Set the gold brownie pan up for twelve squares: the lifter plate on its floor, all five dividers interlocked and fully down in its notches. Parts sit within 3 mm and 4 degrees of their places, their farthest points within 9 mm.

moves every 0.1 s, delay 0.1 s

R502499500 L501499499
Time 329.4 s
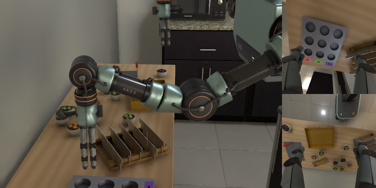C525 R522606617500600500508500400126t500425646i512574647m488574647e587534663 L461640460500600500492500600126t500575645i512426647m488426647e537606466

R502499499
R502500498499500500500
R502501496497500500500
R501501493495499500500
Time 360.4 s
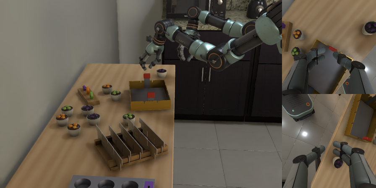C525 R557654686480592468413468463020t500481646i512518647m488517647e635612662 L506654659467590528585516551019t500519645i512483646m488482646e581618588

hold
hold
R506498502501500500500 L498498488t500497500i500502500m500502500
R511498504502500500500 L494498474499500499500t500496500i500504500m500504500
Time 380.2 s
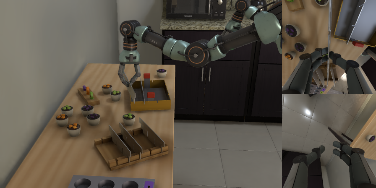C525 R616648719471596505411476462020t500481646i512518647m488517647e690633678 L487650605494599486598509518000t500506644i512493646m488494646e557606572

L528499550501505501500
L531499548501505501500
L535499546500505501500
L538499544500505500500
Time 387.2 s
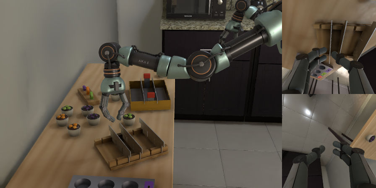C525 R616648719471596505411476462020t500481646i512518647m488517647e690633678 L474653529504597475591507542011t500515645i512486646m488487646e550605528

hold
L503499501
hold
hold
hold
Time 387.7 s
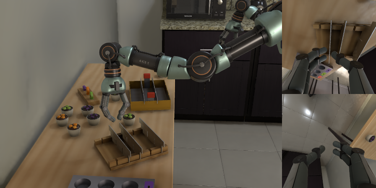C525 R616648719471596505411476462020t500481646i512518647m488517647e690633678 L474653529504597475591507542011t500515645i512486646m488487646e550605527

L504505496
L507512490
L509521485
L510525484
L508528488
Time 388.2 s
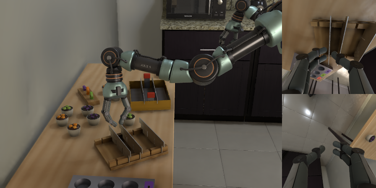C525 R616648719471596505411476462020t500481646i512518647m488517647e690633678 L476658526504597475591507541011t500515645i512486646m488487646e552608524

L504527495
L502523500
L502517501
L501508500
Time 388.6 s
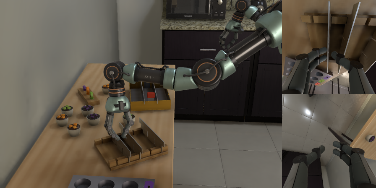C525 R616648719472596505411476462020t500481646i512518647m488517647e690633678 L478671523504597475591507542011t500515645i512486646m488487646e554611523

hold
hold
hold
L502499500
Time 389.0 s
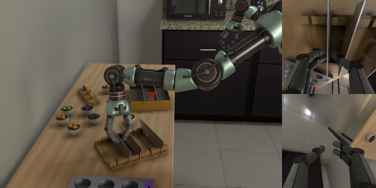C525 R616648718471596505411476462020t500481646i512518647m488517647e690633678 L478672523504597475591507542011t500515645i512486646m488487646e554611524

Lt500496500i500504500m500505500
hold
Lt500496500i500504500m500505500
Lt500496500i500504500m500505500
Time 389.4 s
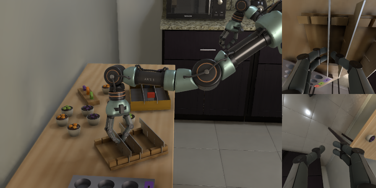C525 R616648719471596505411476462020t500481646i512518647m488517647e690633678 L478672523504597475591507542004t500511645i512489646m488490647e554611523

Lt500496500i500504500m500505500
Lt500496500i500505500m500501500
Lt500494497i500504498m500506497
Lt500483490i500513493m500515492
Lt500473482i500521487m500523487
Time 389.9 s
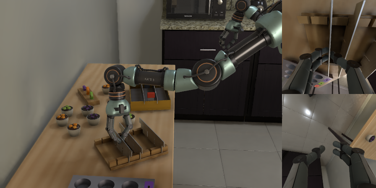C525 R616648719471596505411476462020t500481646i512518647m488517647e690633678 L478672523504597475591507542000t500508645i512492647m488493647e554611523

Lt500472481i500523487m500524486
L502496500
L502487500
L502476500
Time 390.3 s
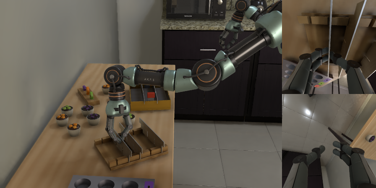C525 R616648718471596505411476462020t500481646i512518647m488517647e690633678 L478672523504597475591507541000t500507644i512493646m488494646e554611523

L502460500t500473483
L501451502500501500500
L501454512500505500500
L501466524500510500500
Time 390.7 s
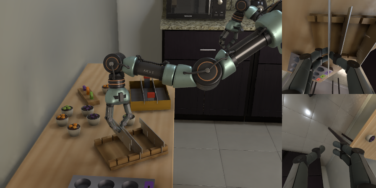C525 R616648718471596505411476462020t500481646i512518647m488517647e690633678 L478658523503597475591508541000t500507644i512493646m488494646e554609520

L501482536500515500500
L501493542500518500500
L502499547500520500500
L503499546500519500500
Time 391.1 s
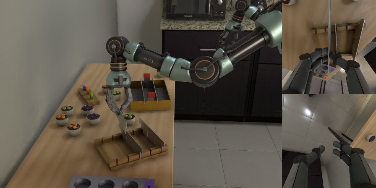C525 R616648719472596505411476462020t500481646i512518647m488517647e690633678 L478649539497597475598508519000t500507644i512493646m488494646e553611529

L504499545500519500500
L504498545501519501500
L505499545501520501500
L506499545501520500500
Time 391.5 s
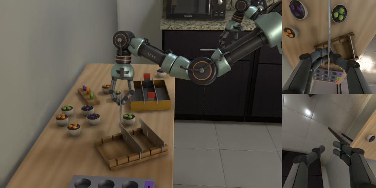C525 R616648719471596505411476462020t500481646i512518647m488517647e690633678 L478649556491597476600508494000t500507644i512493646m488494646e554614538

L507499544500520500500
L508499545500520501500
L510499544500519501500
L511498544501519500500
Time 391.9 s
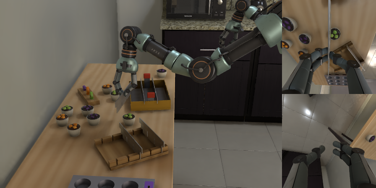C525 R616648719472596505411476462020t500481646i512518647m488517647e690633678 L481649577483597481592509463000t500507644i512493646m488494646e558617553

L511498543501520500500
L512499543501520500500
L513499542500519501500
L514499542500519501500
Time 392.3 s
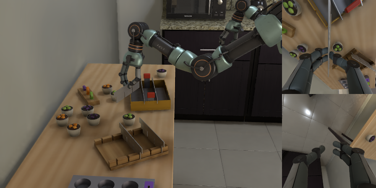C525 R616648719471596505411476462020t500481646i512518647m488517647e690633678 L486649596479597487578509438000t500507644i512493646m488494646e562618563

L515499542500520500500
L516499542501520500500
L517499541501520500500
L518499540501519500500
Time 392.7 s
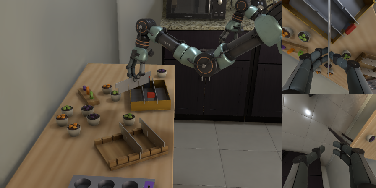C525 R616648719471596505411476462020t500481646i512518647m488517647e690633678 L492649614475597494557509418000t500507644i512493646m488494646e568618574

L518499540500519501500
L520499540500519501500
L521498540501520500500
L522498540501520500500
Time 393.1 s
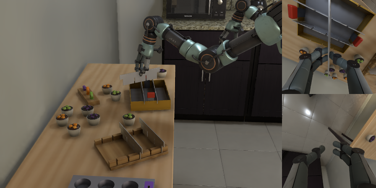C525 R616648719471596505411476462020t500481646i512518647m488517647e690633678 L499649632474597501532510406000t500507644i512493646m488494646e573616583

L521499539501519501500
L520501535500518500500
L513503523500512500500
L507506511501506500500
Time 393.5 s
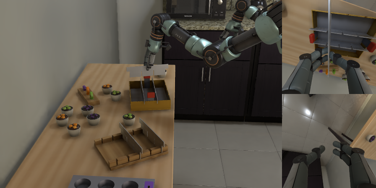C525 R616648719471596505411475462020t500481646i512518647m488517647e690633678 L507650646475597508509510401000t500507644i512493646m488494646e577614588

L503505502
hold
L500498498500500500500
hold
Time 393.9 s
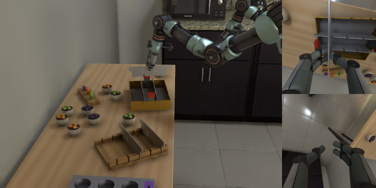C525 R616648719471596505411475462020t500481646i512518647m488517647e690633678 L509652650476597510503511401000t500507644i512493646m488494646e578614589

hold
L501499499
hold
L500499498
hold
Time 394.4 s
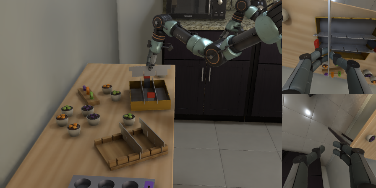C525 R616648719471596505411475462020t500481646i512518647m488517647e690633678 L509651650476597509503510401000t500507644i512493646m488494646e578614590

L499499498
hold
hold
L501500498
L498506498499500499500
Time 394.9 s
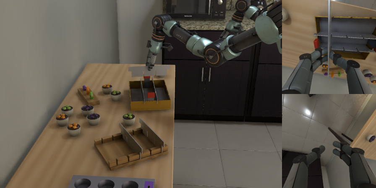C525 R616648719471596505411475462020t500481646i512518647m488517647e690633678 L508652649476597509503510401000t500507644i512493646m488494646e578614589

L494512498499500497500
L493514499499500497500
L493514498499501497500
L496512498500501497500
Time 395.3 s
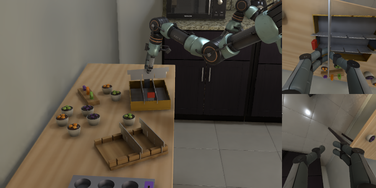C525 R616648719471596505411475462020t500481646i512518647m488517647e690633678 L506657649479597508503508400000t500507644i512493646m488494646e574611589

L498510498500500497500
L501509499500500497500t500474484i500523487m500525486
L501509499501500496500
L502510498
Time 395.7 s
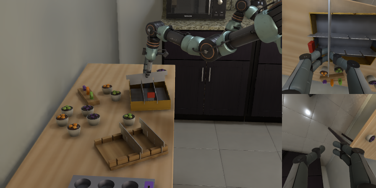C525 R616648719471596505411475462020t500481646i512518647m488517647e690633678 L505662649484598507503508400000t500507644i512493646m488494646e572608589

L501510498
L500507498
L498502498
L499502498500500502500
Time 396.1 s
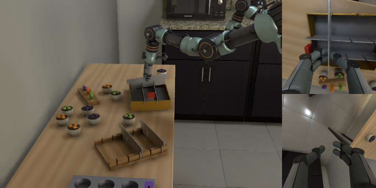C525 R616648719471596505411475462020t500481646i512518647m488517647e690633678 L505666649486599508503508400000t500507644i512493646m488494646e571608589

L502505498500500504500
L505508499499500507500
L505508499499500508500
L504509499500500506500
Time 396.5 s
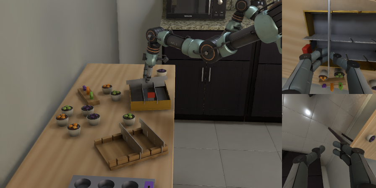C525 R616648719471596505411475462020t500481646i512518647m488517647e690633678 L505668649479597507503508400000t500507644i512493646m488494646e576613589

L503510499
L501511499
L501509499
L501505498
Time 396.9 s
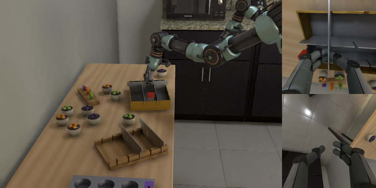C525 R616648719471596505411475462020t500481646i512518647m488517647e690633678 L506673649475597507503508400000t500507644i512493646m488494646e577614588

L501501498
hold
hold
Lt500480489i500518491m500519490
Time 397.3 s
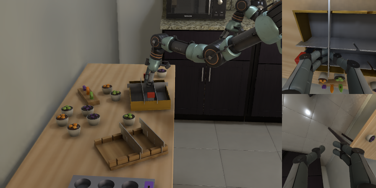C525 R616648719471596505411475462020t500481646i512518647m488517647e690633678 L506674649475597507503508400000t500507644i512493646m488494646e577614588

L500498499t500493497i500506497m500507497
Lt500501500i500499500m500499500
L501496498t500502500i500498500m500498500
L501487498t500503500i500497500m500497500
L501476498
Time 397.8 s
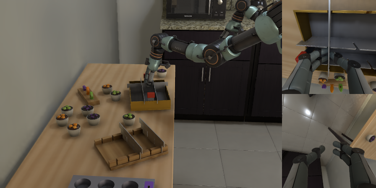C525 R616648719471596505411475462020t500481646i512518647m488517647e690633678 L506672649475597507503508400002t500510645i512491646m488491647e577614588

L500461496i500498500m500498500
L500454491500499500500t500502500i500498500m500497500
L498463481501493499500t500502500i500498500m500497500
L496479471502485498500t500503500
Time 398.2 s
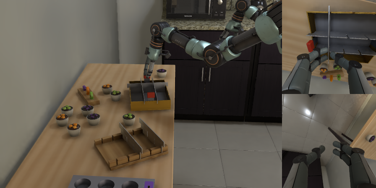C525 R616648719471596505411475462020t500481646i512518647m488517647e690633678 L506656646475597507506509401007t500512645i512488646m488488646e577615587

L495493464502481498500t500502501
L494497460502481499500
L494498458502481498500
L494498458502481498500i500499500
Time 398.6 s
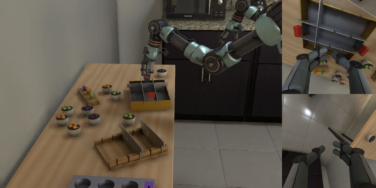C525 R616648719471596505411475462020t500481646i512518647m488517647e690633678 L503654630476597504533512406010t500514646i512488646m488487647e576621579

L493497458502480498500
L494498459502481498500
L494498458502481498500
L494498458502481499500
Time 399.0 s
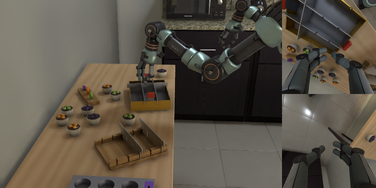C525 R616648719471596505411475462020t500481646i512518647m488517647e690633678 L500654613478598500558513420010t500514646i512487646m488487647e572625568

L494498458502481499500
L494498458502481498500
L494498459502481498500
L494497458502481498500
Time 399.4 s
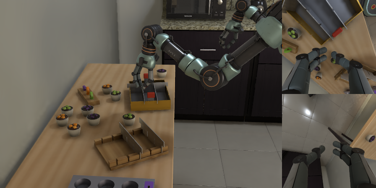C525 R616648719471596505411475462020t500481646i512518647m488517647e690633678 L497653596480598498578514439010t500514646i512487646m488487647e568627554

L494498459502481498500
L494497458502481499500
L495498459503481499500
L495497459503481499500
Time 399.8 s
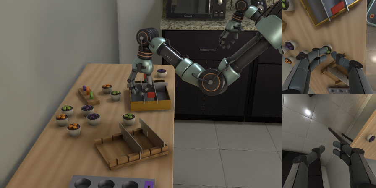C525 R616648719471596505411475462020t500481646i512518647m488517647e690633678 L495652579483599496592514463010t500514646i512487646m488487647e564626538

L494497458502481498500
L494498458502481498500
L494498459502481498500
L495498459503481498500
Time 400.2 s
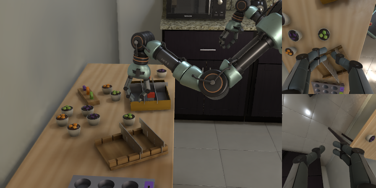C525 R616648719471596505411475462020t500481646i512518647m488517647e690633678 L492652562487599495599512490010t500514646i512487646m488487647e562620522

L494497459503481499500
L495497459502481499500
L495497459502481498500
L495497459502481498500
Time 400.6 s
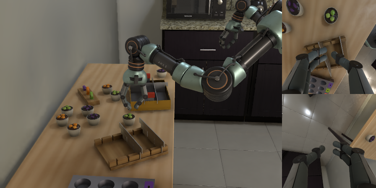C525 R616648718471596505411475462020t500481646i512518647m488517647e690633678 L489651545491599496598510518010t500514646i512487646m488487647e561612508

L495498460502482499500
L495498462502483499500
L497501474502488499500
L499505486501493500500
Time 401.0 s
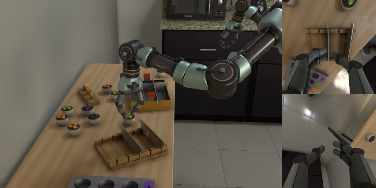C525 R616648718471596505411476462020t500481646i512518647m488517647e690633678 L487651531494600497592507540010t500514646i512487646m488487647e561605499

L501505495
hold
hold
hold
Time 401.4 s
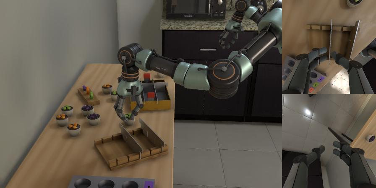C525 R616648719472596505411476462020t500481646i512518647m488517647e690633678 L486653529494600497590507543010t500514646i512487646m488487647e562604497

hold
hold
hold
L502498501
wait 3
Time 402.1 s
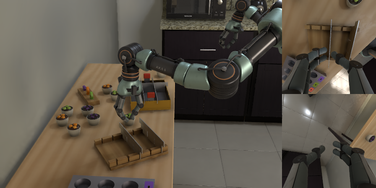C525 R616648718471596505411476462020t500481646i512518647m488517647e690633678 L486653529494600497590507543010t500514646i512487646m488487647e562604497

L503511497
L505524495
L505534494
L504535495
